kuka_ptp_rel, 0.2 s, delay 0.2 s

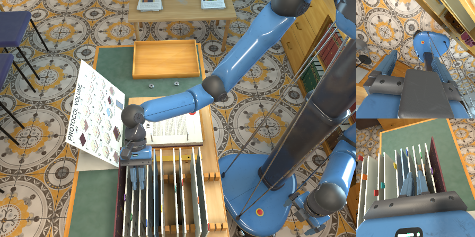R joints -3 37 71 39 -84 123, 707 -41 276, 30 64 -70, 90 -43 -1, 13. L joints 19 -22 137 0 -115 -19, 270 282 166, 0 0 -100, 0 -100 0, 94. Torso joints 825. Base. Camera 743 282 1105, -27 -49 -83, -88 48 1

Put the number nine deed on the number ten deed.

R: PTP_REL {A1 -0.08, A2 0.19, A3 -0.40, A4 -0.05, A5 0.20, A6 -0.06}
L: PTP_REL {A1 0.14, A2 0.09, A3 -0.11, A4 0.03, A5 -0.01, A6 -0.13}
